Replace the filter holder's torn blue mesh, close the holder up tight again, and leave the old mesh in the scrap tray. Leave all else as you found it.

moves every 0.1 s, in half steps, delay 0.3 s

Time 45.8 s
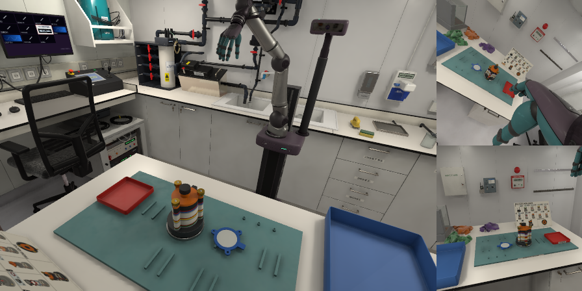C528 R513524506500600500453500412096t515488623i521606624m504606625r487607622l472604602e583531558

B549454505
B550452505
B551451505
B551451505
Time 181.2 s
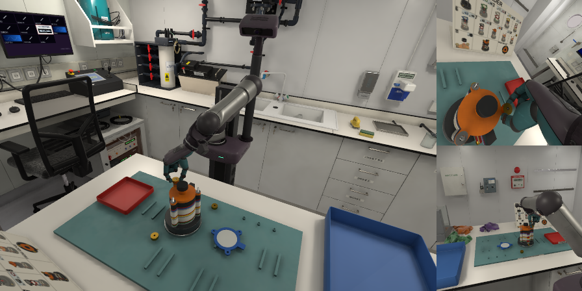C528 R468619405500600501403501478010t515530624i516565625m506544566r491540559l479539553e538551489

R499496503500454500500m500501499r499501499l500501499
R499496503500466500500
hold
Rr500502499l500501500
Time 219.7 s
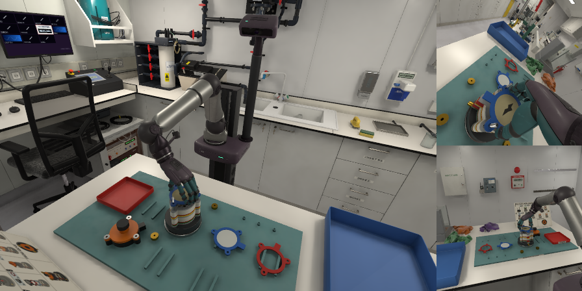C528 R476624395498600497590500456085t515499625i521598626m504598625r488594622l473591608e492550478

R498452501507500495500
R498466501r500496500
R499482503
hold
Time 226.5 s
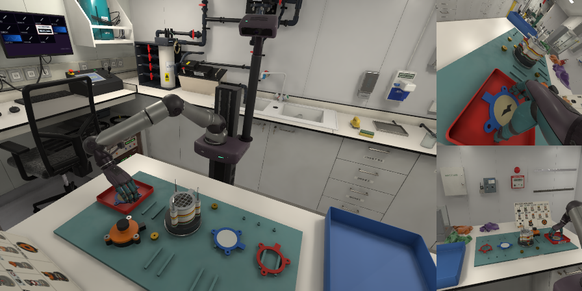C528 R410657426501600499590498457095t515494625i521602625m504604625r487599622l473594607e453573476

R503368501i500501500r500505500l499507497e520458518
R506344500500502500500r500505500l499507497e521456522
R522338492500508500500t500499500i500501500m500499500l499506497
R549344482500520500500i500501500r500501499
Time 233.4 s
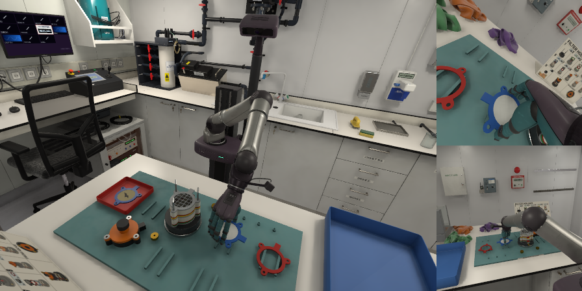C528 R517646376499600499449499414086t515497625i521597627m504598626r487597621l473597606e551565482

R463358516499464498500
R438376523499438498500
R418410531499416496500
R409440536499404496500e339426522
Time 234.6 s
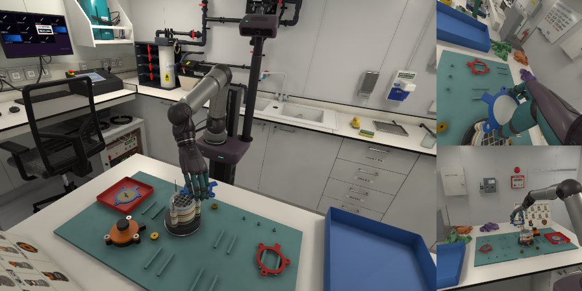C528 R488610387502600501553500415086t515497625i521597627m504598626r487597621l473597606e504541489

R462504519503458497500
hold
hold
hold
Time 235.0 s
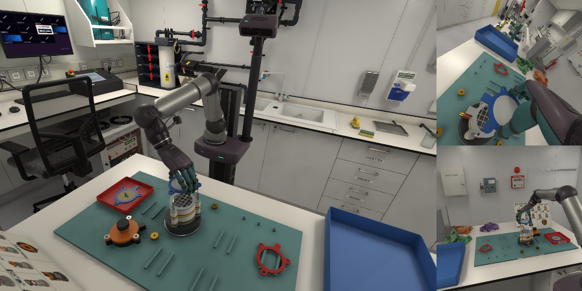C528 R476610391503600502586498449086t515496625i521596627m504597626r487597621l473597606e490549480

hold
hold
hold
hold
hold
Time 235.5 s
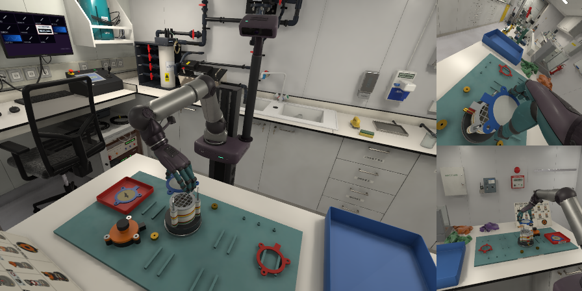C528 R474611392504600503589498454086t515496625i521596627m504597626r487597621l473597606e487552478

R503510507
R508522514
R508530516500498500500
R508530514
R504528509
R500524506
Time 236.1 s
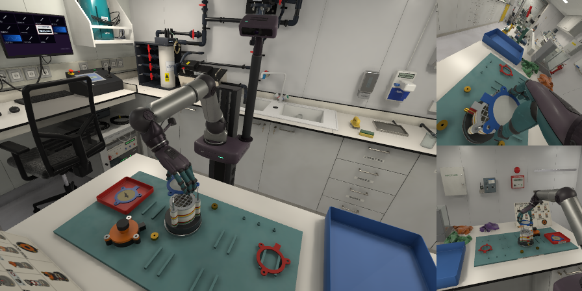C528 R475613393504600503589498454086t515496625i521596627m504597626r487597621l473597606e488551478

R500514504
hold
Rt500525502
hold
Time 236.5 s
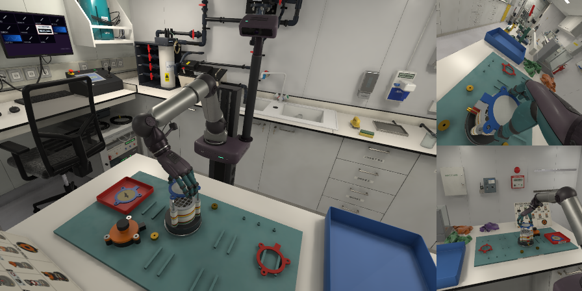C528 R476618394504600503589498455086t515496625i521596627m504597626r487597621l473597606e488551478

hold
R499508503502500499500
R499518503506500498500
R499530503
R499538503
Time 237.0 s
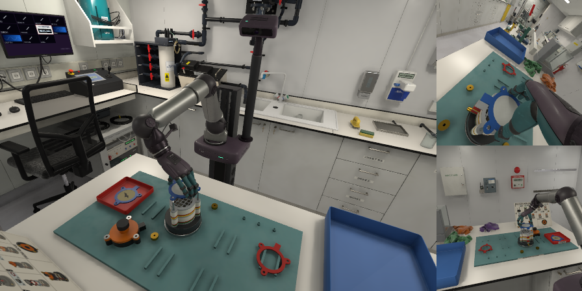C528 R476618394504600503589498455086t514496625i521596627m504597626r487597621l473597606e488551478

R499542503501500497500
R499542503
R500538504496500501500t503525502
R498532505493500505500
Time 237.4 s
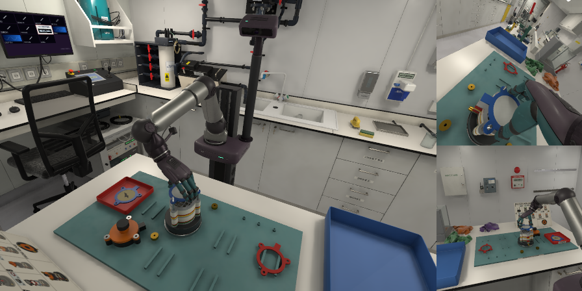C528 R476622394505600506589499455086t514496625i521596627m504597626r487597621l473597606e487553476

hold
R500508504
hold
R499500503498500501500
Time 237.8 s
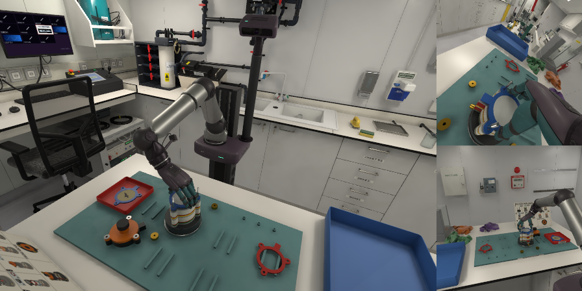C528 R476629394504600505589498455086t514496625i521596627m504597626r487597621l473597606e487553476

hold
hold
hold
Rt501512502i499492501m500499500
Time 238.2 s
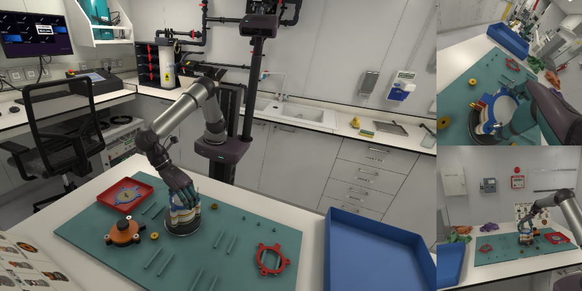C528 R476630394503600503589499455086t515496625i521596627m504597626r487597621l473597606e487553476

Rt500499500i500501500m500499500
Rt500498500i500502500m500502500r500502500l500502499
Rt500497499m500505500r500505500
Rl501502499
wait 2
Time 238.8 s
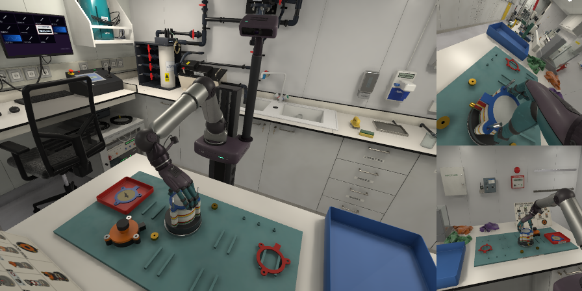C528 R476630394503600503589499455090t515493624i521598627m504598626r487598621l473598605e487553476

Rt500499500
hold
hold
hold
hold
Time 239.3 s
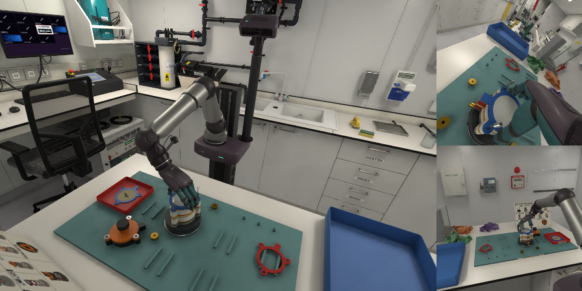C528 R476630394503600503589499455094t515491624i521598627m504602626r487602621l474600604e487553476

hold
Ri500501499
hold
hold
hold
hold
hold
Ri500502499
hold
hold
hold
Ri500503499
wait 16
Ri501503499
hold
hold
hold
hold
Ri500503498
Ri500503498
Ri499503498
Ri500503498
Ri500502498
Ri500502498
Ri500503498
Ri500503498
Ri500502498
Ri500502498
Ri500502498
R499490503i500502498
R499476503i500502498
R499446503i500502498e507492506
R499408503i500503498m500502500r500502500l500501500e509486512
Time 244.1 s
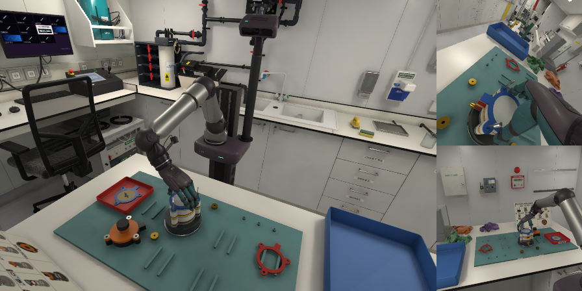C528 R476630394503600503589499455094t515491624i521598627m504602626r487602621l474599604e487553476

R510378498t500498500i500506499m500504500r500505500l499506497e510484515
R527362492500502500500i500508498l499507496e512484515
R558388478500504500500t500498500i500508498l499504498e524490506
R596444460500506500500t501498500
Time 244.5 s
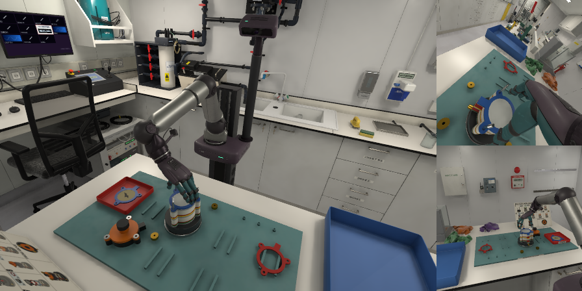C528 R476621394503600503589498455093t515491624i521596627m504603626r487603621l473601604e488551478

R627500446498508501500i500502499l499500500
R643536438498508501500m500501499
R647552436498508501500
R645556437496508501500
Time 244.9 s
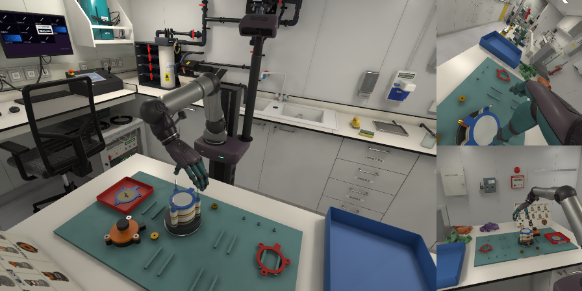C528 R486605389503600503588499453096t515488623i521603625m504605626r487607621l472605602e492549479

R645558437496510501500e565536463
R646558439496510501500e568544459
R648558438496510501500e569552455
R645558437497508503500e567564451
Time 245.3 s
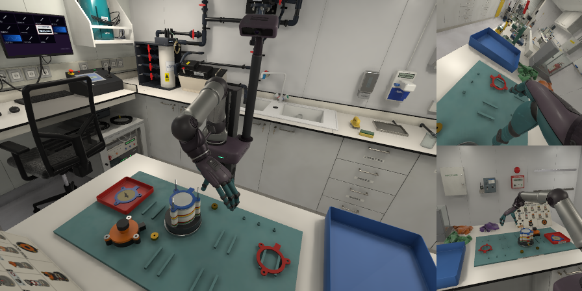C528 R510613378502600502586499449096t516488623i521601626m504606625r487607621l472605602e500552475

R641562438497508503500e565574450
R636572440496508501500e564586448
R612590451
R572610471497504499500
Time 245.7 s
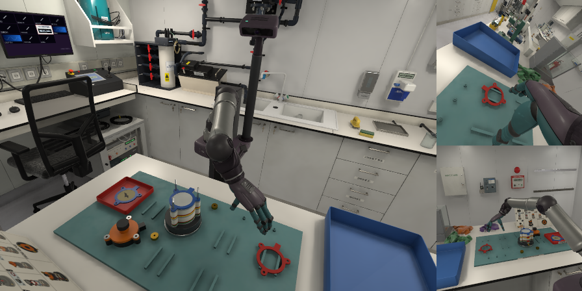C528 R534623367501600501583500444096t516488623i521601626m504606625r487607621l472605602e511560468

R534612487
R510592498
R501560502
hold
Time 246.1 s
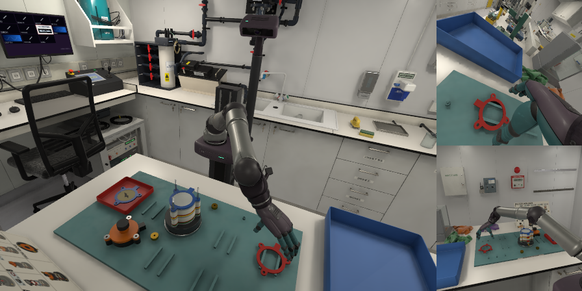C528 R551638359500600500581500442096t516488623i521601626m504606625r487607621l472605602e520573460

hold
hold
hold
hold
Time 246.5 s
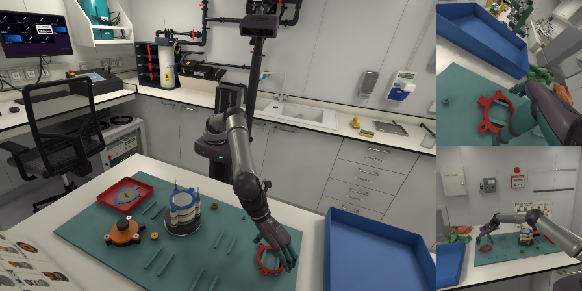C528 R552649359501600500581500441096t516488623i521601626m504606625r487607621l472605602e521577458

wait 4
R500516504
R500534504
R500548504501502502500
R499546503t499505501i500498500m500493500r500493500l500496503
R499532503m500498500l501494503
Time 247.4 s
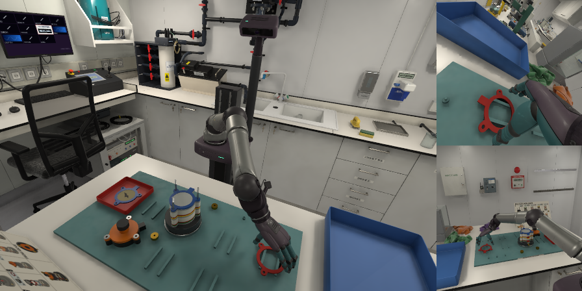C528 R552650359501600500581499441096t516488623i521601626m504606625r487607621l472605602e521577458

Rt500513503i500495501m500494501r500491500l501493504
Rt500507500i501506498m500494500r500494500l500496502
Rt500501500m500495500l499498501
Rt500498500m500495500r500498500
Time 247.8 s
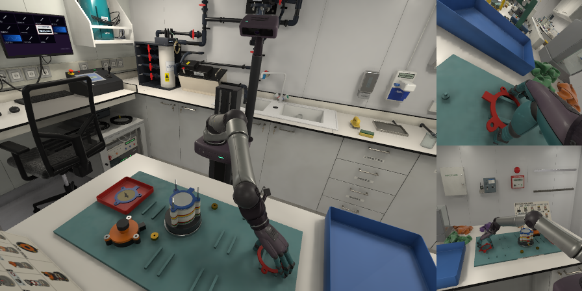C528 R552657359500600500581500441092t515492624i520597627m504603625r487601621l473599605e521580457

Rt500506501i500502499m500498500l500501500
R500498504t501521501i500495501m500496500l500501500
Rt501533500i499489502m500493500
Ri499488502m500490500
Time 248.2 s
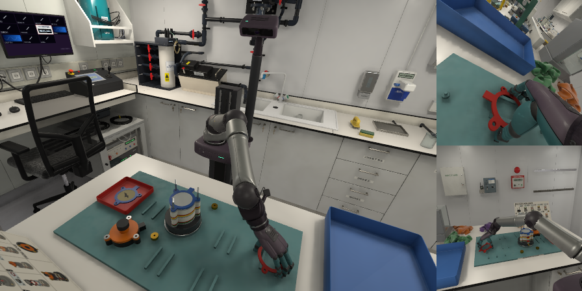C528 R552657359500600500581500441090t515493624i521599626m504598625r487595621l472596607e521580457

Ri499485502m500486500r500498500l500498501
R501502502500500500500i500485502
Rt500518500i500487502m500488500
Rt501517500i500494501m500496500
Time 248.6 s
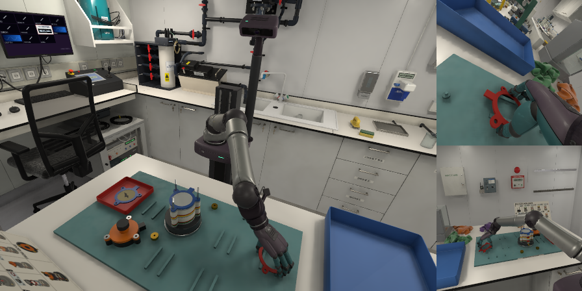C528 R552657359500600500581500441076t515507625i521597627m504598625r487595621l472596606e521580457

Rt501510500i500499500m500498500
Rt501505501i500501500m500499500
R500506504t501502501i500502500m500499500
R500492504t500500501i500502499m500501500
R500476504t500504500m500499500
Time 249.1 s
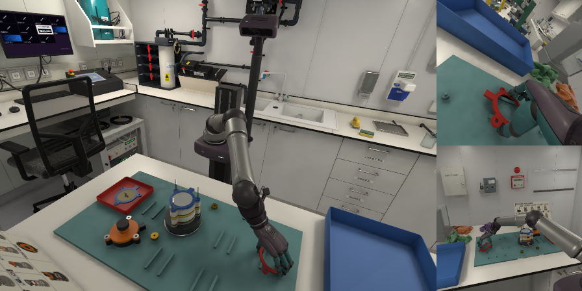C528 R552656359501600499581499441070t515508625i521593628m504593625r487594621l472594607e521579457

R500460504t501512500i500496500m500498500
R499450503t501522499i500492501m500494500
R499460503t501519498i500492499m500494500r500501500l500501499
R499476503t499483499i500507497m500503500
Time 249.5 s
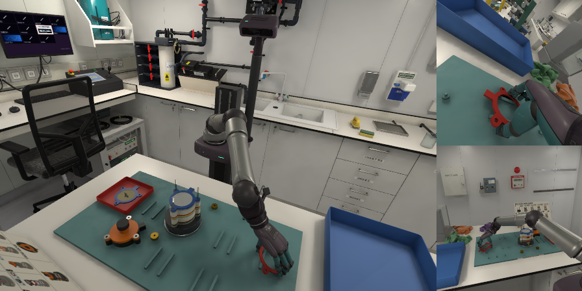C528 R552655359500600500581499441073t515506626i521594627m504594625r487594621l472594607e521579457

Ri501511497m500506500
Ri501510498l500503499
Rt500492499i500503499
hold
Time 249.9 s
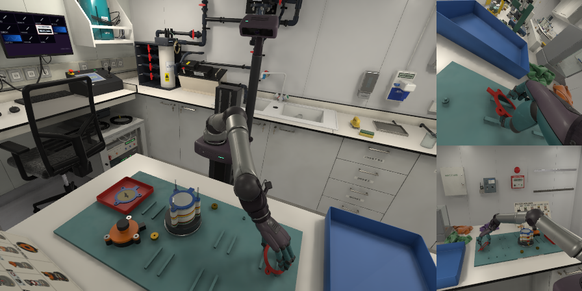C528 R552649359500600500581500441050t516522625i520585628m504588625r487594621l472593608e521577458

Rt500490499i500509499m500510500r500510500l499508496
Rt500488498m500512500l500508496
Ri500508499l500508496
Ri500504499r500505500
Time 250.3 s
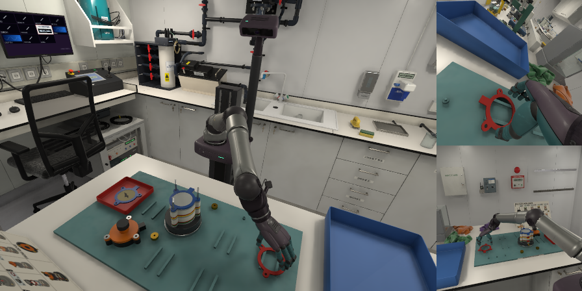C528 R552649359500600500581500441080t515500625i521594626m504594625r487594621l472595607e521577458

hold
hold
hold
hold
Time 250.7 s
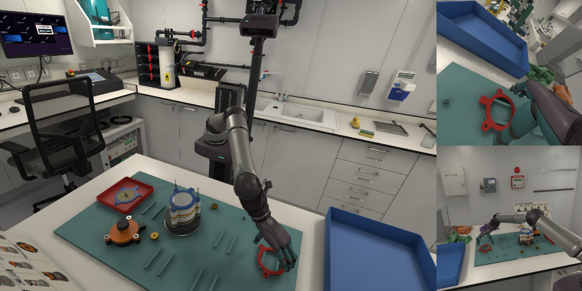C528 R552649359500600500581500441096t515488623i521606624m504606625r487606621l472604602e521577458

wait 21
R500516500501494497500
R503534497503490497500
R502546495503490497500
R501546497t500511502i500495501m500494500r500494500l500496502
R500532500t500509502i500494501m500499500
Rt500518503i500494502m500496500r500493500l500496502
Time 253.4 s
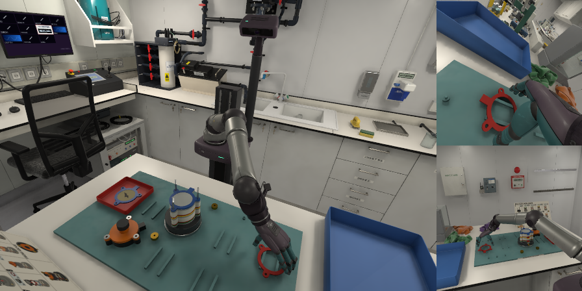C528 R552652358501600501582500443096t515488623i521606624m504606625r487607621l472604602e520579457

Rt500504500i500494500m500495500r500495500l500496502
Rt500499500i500497500m500495500r500495500
Rt500498500i499500500m500499500l499500500
Rt501514501i500498501m500499500
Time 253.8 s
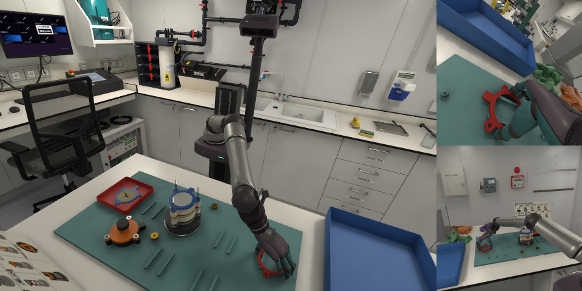C528 R552658358501600501583500445088t515499625i521601626m504602625r487600621l473597606e519584455

Rt501525501i500490503m500495501
Rt501531500i500484503m500492501
Rt501527500i499482503m500490501
Rt501527499i499481502m500489500r500499500
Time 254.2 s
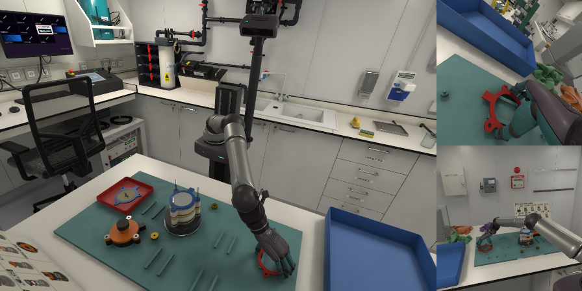C528 R552658358501600501583500445085t515500625i521600626m504600625r487596621l472595607e519584455

hold
hold
Ri500483502
hold
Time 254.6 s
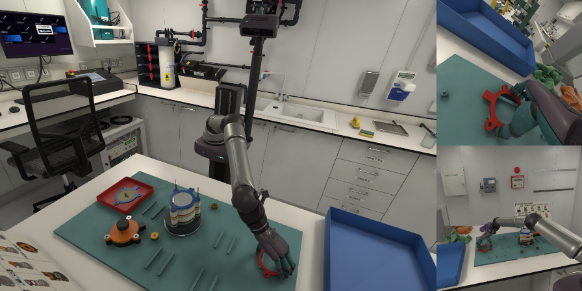C528 R552658358502600501583499445083t515501625i521600626m504600626r487596621l472594607e519584455

hold
R500498504
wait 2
R499492503
R499486503
R499476503
R499468503
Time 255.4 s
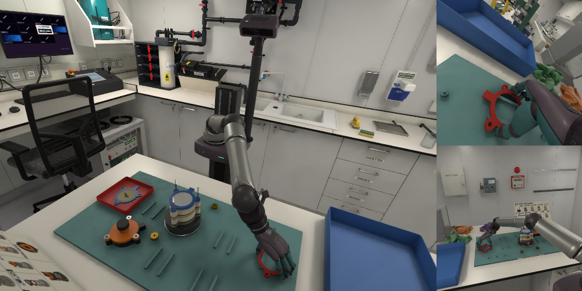C528 R552658358501600501583500445083t515502625i521599626m504600625r487595621l472595607e519584455

R500462504
R500462504
R499472503
R499484503
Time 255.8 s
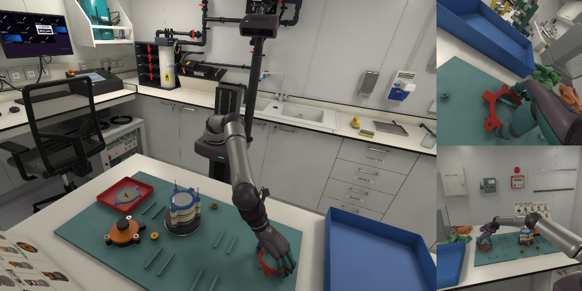C528 R552655358501600501583500445083t515501625i521599626m504599625r487595621l472595607e519583455

hold
hold
hold
R500482504
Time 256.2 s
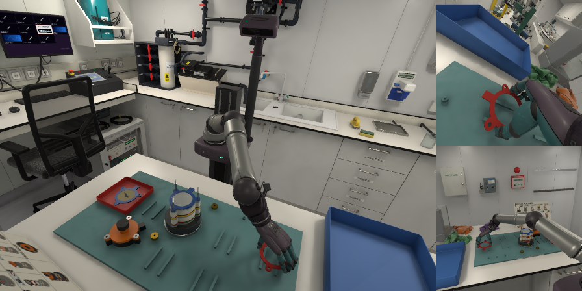C528 R552650358501600501583499445083t515501625i521599626m504599625r487595621l472595607e519581456

R500462504
R499424503
R495392504
R482362509500498500500
R462352519
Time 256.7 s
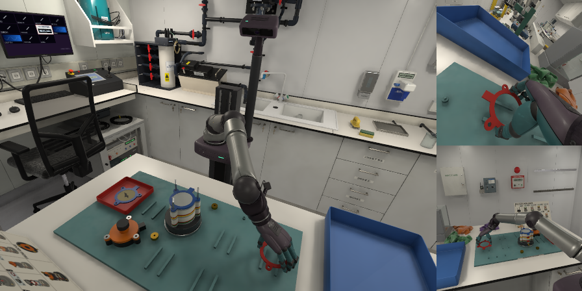C528 R552648358501600501583500445083t515501625i521599626m504599625r487595621l472595607e519580456

R427368534502496499500
R396394548502496499500e458432535
R369430560504494499500e450426542
R354456566504494499500e447430546
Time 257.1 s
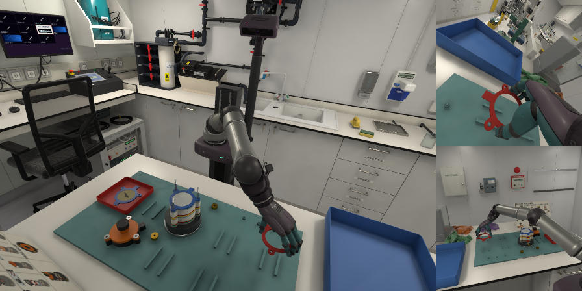C528 R550629358501600501584500445083t515501625i521599626m504599625r487595621l472595607e517576458

R346474569504492499500
R344482569504492499500
R345484571504492499500
R345484571504492499500
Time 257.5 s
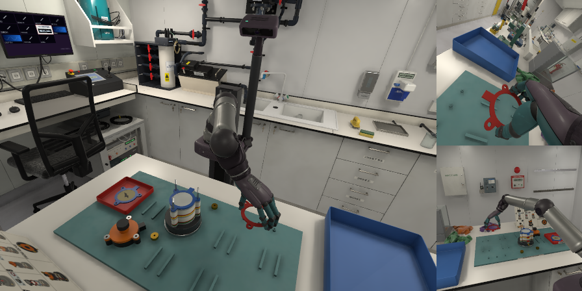C528 R531615367502600503585500448083t515501625i521599626m504599625r487595621l472595607e509563465

R345484571
R344486569503494501500e442486522
R352486566503494501500e446494516
R366490559504494500500
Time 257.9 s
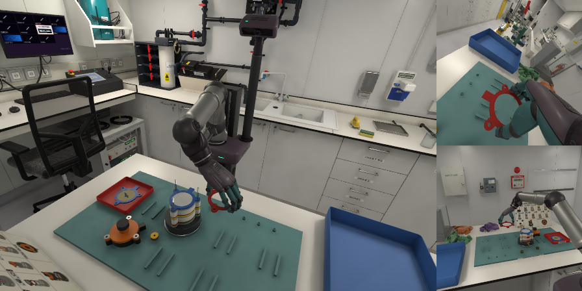C528 R506612378503600504588500452083t515501625i521599626m504599625r487595621l472595607e498555472

R400498546i498482502m501491500
R437510530502496499500
R470512516
R488508509
